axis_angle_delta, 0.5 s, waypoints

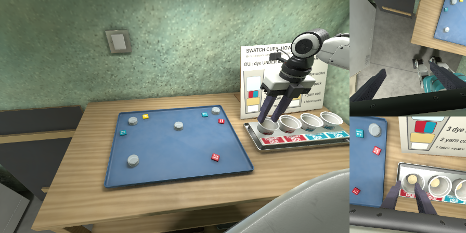R 349 -530 97, 0 0 -100, -38 -92 0, 41. L 341 278 426, 0 0 -100, 0 -100 0, 128. Base. Head -28 43. Camera 143 -39 491, 65 -34 -68, -47 -88 0

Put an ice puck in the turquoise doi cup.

right position: 4.4 17.7 1.1; rotation: -0.04 0.04 1.00 7.8; gripper: 4.7
left position: 0.0 0.0 0.0
base: 0.0 0.0 0.0
head: 0.1 0.0
